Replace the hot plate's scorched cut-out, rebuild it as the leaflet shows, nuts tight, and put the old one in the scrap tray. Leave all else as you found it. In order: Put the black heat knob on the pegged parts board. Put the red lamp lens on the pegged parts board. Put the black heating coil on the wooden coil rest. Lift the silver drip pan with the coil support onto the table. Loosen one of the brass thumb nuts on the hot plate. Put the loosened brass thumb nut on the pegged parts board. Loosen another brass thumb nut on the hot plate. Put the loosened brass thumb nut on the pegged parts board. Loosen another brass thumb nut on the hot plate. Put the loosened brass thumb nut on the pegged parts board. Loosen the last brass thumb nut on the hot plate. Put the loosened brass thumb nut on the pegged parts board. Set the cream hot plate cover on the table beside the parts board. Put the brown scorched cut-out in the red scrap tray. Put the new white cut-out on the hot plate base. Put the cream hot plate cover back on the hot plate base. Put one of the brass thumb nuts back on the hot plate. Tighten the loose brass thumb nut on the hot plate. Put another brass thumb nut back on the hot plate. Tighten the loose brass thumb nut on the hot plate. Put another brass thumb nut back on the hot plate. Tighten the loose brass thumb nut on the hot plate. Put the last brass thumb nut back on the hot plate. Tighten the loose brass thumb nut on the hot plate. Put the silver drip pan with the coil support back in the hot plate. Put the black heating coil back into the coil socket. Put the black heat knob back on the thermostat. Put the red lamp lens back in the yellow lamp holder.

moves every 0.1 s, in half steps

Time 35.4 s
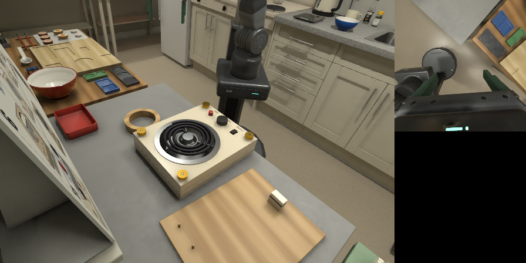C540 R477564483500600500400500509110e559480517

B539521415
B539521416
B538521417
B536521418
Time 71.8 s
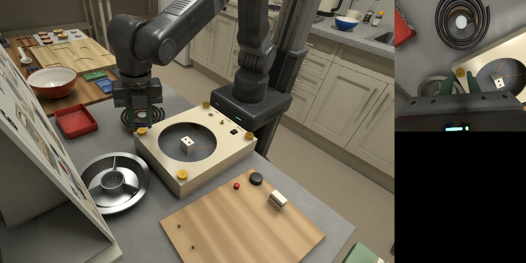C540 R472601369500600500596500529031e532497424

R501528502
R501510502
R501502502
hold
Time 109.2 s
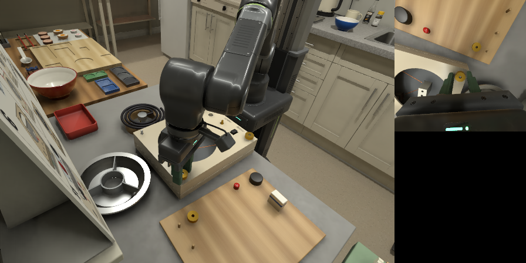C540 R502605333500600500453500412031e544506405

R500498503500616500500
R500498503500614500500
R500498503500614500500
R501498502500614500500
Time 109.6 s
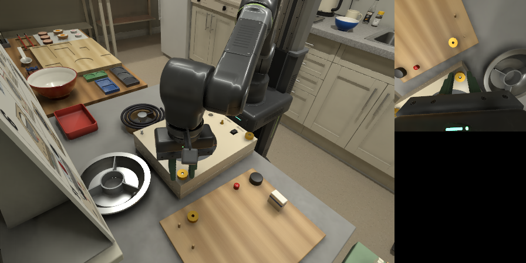C540 R502605333500600500401500489031e544506405

R501498502500616500500
R500498503500616500500
R500498503500614500500
R501498504500614500500
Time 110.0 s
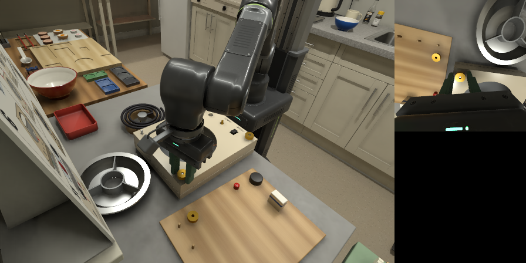C540 R502605333500600500427500568031e544506405

R502498503500614500500
R501498502500614500500
R500498503500616500500
R500498503500616500500
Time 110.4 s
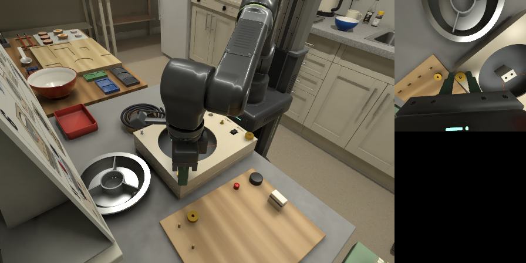C540 R502605333500600501503499600031e544506405

R500498503498606501469
R500498503498566501500
R500498503500524500500
hold
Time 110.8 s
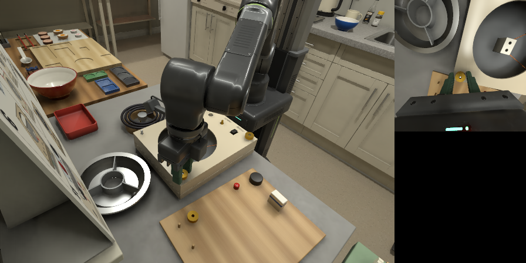C540 R502605333500600501552500586023e544506405

R501498502
hold
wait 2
R501498502499454498500
R501498502499406498500
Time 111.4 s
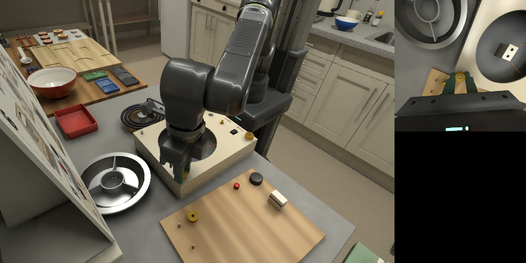C540 R502605333500600500531500595022e544506405

R501498502500386500500
R501498502500386500500
R501498502500386500500
R500498503500384500500
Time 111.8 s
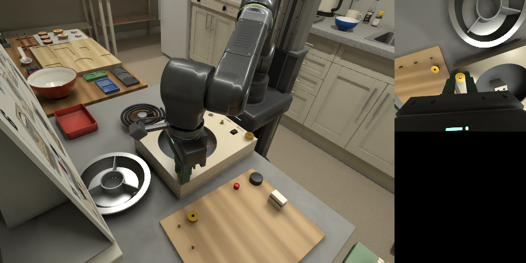C540 R502605333500600500449500586022e544506405

R500498503499384498500
R500498503500386500500
R500498503500386500500
R500498503500384500500
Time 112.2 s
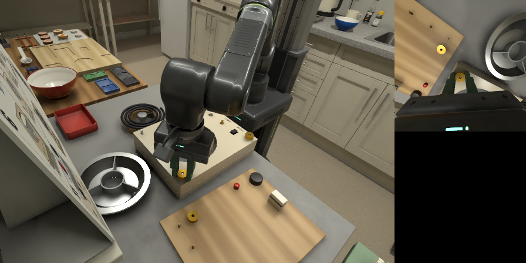C540 R502605333500600500401500517022e544506405

R500498503500384500500
R500498503500386500500
R500498503500386500500
R500498503500384500500
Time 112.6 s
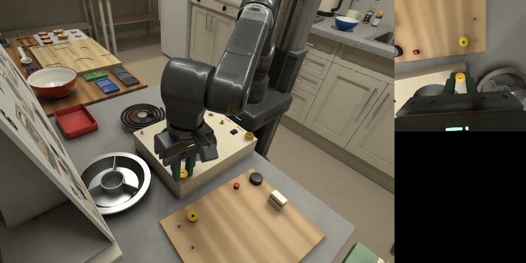C540 R502605333500600500423500437022e544506405

R500498503500384500500
R500498503500386500500
R500498503500386500500
R500498503500384500500
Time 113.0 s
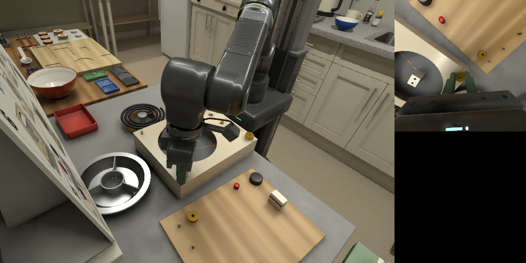C540 R502605333500600500497500400022e544506405

R500498503500384500500
R500498503500386500500
R500500503500386500500
R498500501500392500514
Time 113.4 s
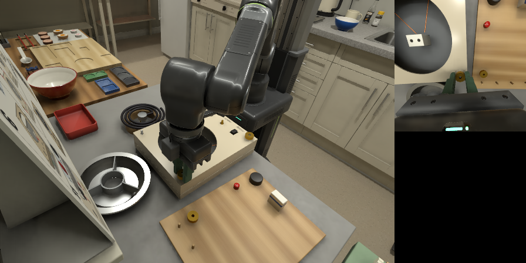C540 R502605334500600500566500425022e544505405

R498500501500432500509
R498500501500476500500
hold
hold
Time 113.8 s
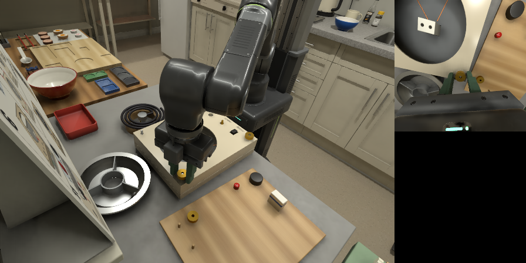C540 R501605333500600500585500448031e544506405

hold
R502496503500508500500
R502496503500548500500
R500498503498590501500
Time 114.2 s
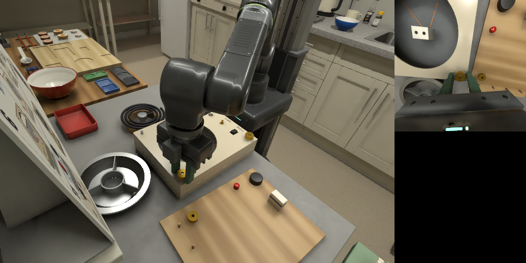C540 R502605333500600500570500429031e544506405

R500498503498610501500
R500498503500614500500
R501498502500616500500
R500498503500616500500
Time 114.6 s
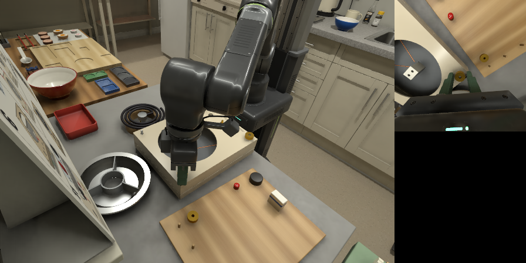C540 R502605333500600500504500400031e544506405

R501498504500614500500
R500498503500614500500
R501498502500614500500
R501498502500616500500
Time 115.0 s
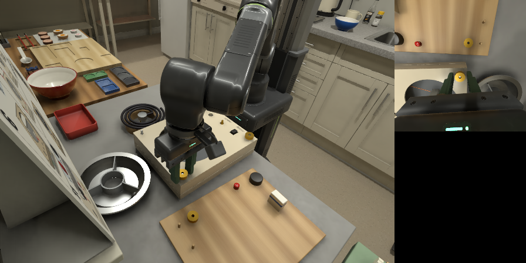C540 R502605333500600500420500440031e544506405

R500498503500616500500
R500498503500614500500
R500498503500614500500
R502498503500614500500
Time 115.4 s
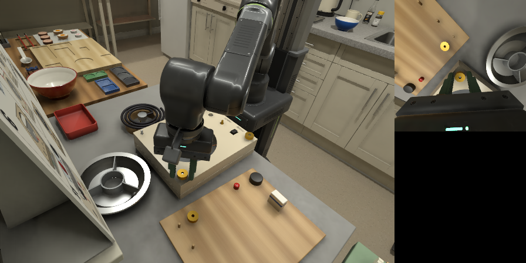C540 R502605333500600501401500510031e544506405

R502498503498616501500
R500498503498616501500
R500498503500614500500
R500498503499614498500
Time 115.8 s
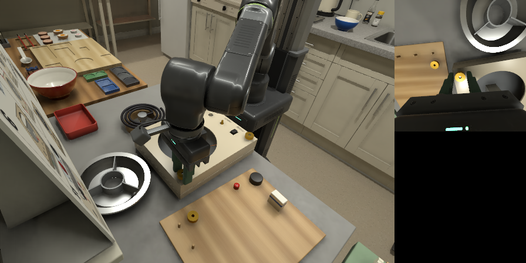C540 R502605333500600500452500588031e544506405

R501498502499614498500
R500498503500614500500
R500498503500616500500
R500498503500608500469
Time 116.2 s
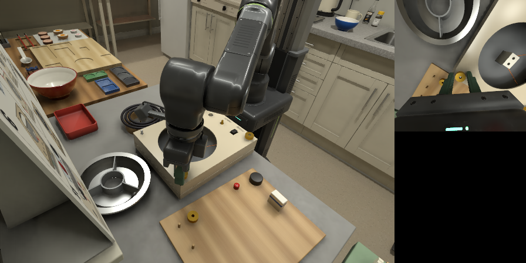C540 R502605333500600500534500594031e544506405

R500498503500568500500
hold
hold
R501498502498500501500
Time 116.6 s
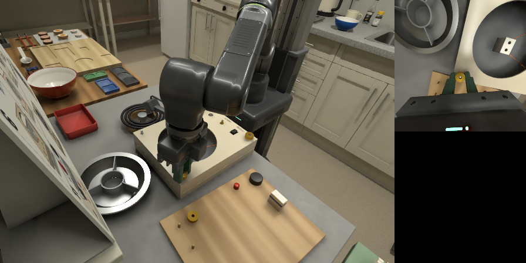C540 R502605334500600501552499585022e544506405

hold
R501498502500492500500
R501498502500452500500
R501498502500408500500
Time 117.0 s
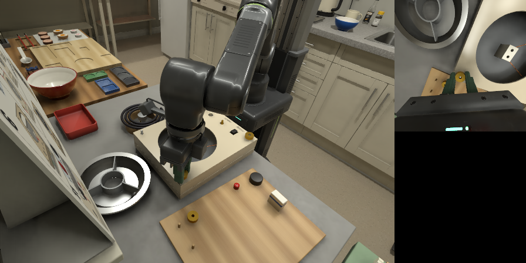C540 R502605333500600500530500595022e544506405

R501498502500388500500
R501498502500384500500
R501498502500384500500
R500498503499384498500
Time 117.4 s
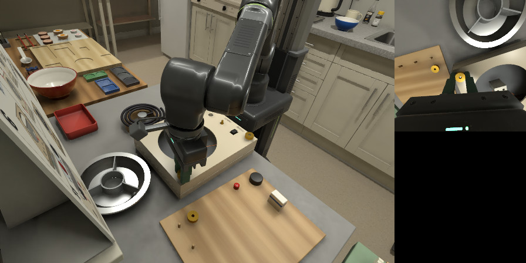C540 R502605333500600500447500585022e544506405

R500498503500382500500
R500498503500382500500
R501498504500384500500
R501498504500384500500
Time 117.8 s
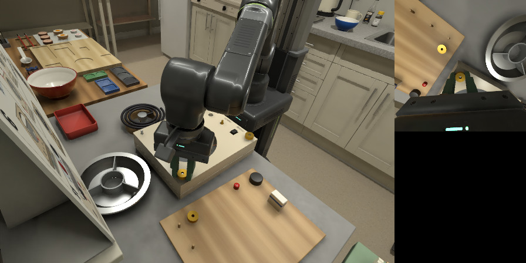C540 R502605333500600500401500514022e544506405

R500498503500384500500
R500498503500384500500
R500498503500384500500
R500498503500384500500
